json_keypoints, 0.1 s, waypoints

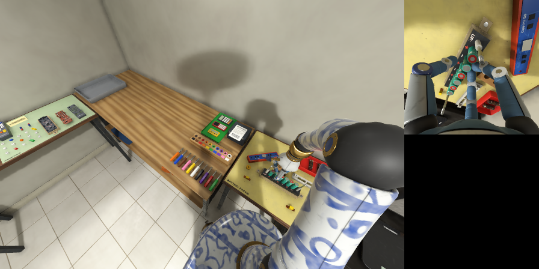R 462 55 856, -1 -2 -100, 100 -1 -1, 22, tips 0 -38 146, 9 4 146, -8 4 146. Base. Camera 2 196 1505, 51 38 -77, 59 -81 0
{"arm": {"points": [463.4, 56.7, 975.8, 440.6, 54.9, 856.1, 483.0, 54.3, 855.6], "thumb": [0.0, -38.3, 146.3], "index": [8.9, 4.1, 146.1], "middle": [-8.3, 4.3, 146.0]}, "base": [0.0, 0.0, 0.000]}

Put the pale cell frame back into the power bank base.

{"arm": {"points": [463.5, 56.8, 993.6, 423.6, 55.2, 874.1, 500.2, 54.2, 873.1], "thumb": [0.0, -57.3, 147.3], "index": [26.9, 15.1, 136.1], "middle": [-26.2, 15.3, 136.0]}, "base": [0.2, 0.7, 0.001]}
